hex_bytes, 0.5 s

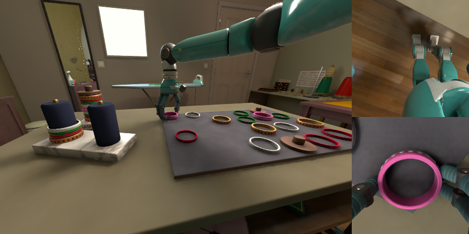R -27 165 489, -2 100 -1, -66 -2 -75, 65, tips 0 -43 146, 12 40 147, -12 39 147. L -274 -113 -8, 0 100 0, 83 0 56, 126, tips 0 75 145, 12 -74 147, -12 -74 147. Base. Head -34 20. Camera 191, 0 34 94, 100 0 0

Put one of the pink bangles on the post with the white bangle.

7E18A27258008008009BB8008357F98007DA7FD8007EC7FE800800800800800800000800800800800800800800800800800800800800800
